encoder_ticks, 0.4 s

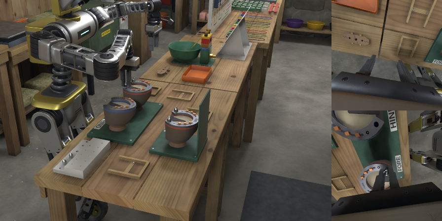R joints 84 17 -85 120 -93 96 -165, 296 -7 1011, 0 0 -100, -100 4 0, 13. L joints 134 95 -120 125 -85 103 28, 300 390 1063, 0 0 -100, -7 -100 0, 60. Torso joints 465. Base. Camera 864 -1457 1653, -23 87 -44, 96 27 2
3005,2246,1085,3416,990,3136,169,13,3572,3127,678,3472,1080,3220,2363,60,465,0,0,2048

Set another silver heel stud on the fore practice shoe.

2998,2247,1078,3415,979,3132,211,0,3572,3127,678,3471,1079,3220,2363,60,465,0,0,2048
